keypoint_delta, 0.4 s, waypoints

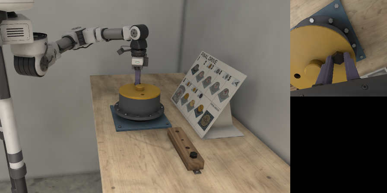R -18 420 1222, 0 100 0, 6 0 100, 23. Base. Camera 574, 1 37 93, 100 -4 0

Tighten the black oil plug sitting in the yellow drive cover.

R500500500482500493518500507 B500500500
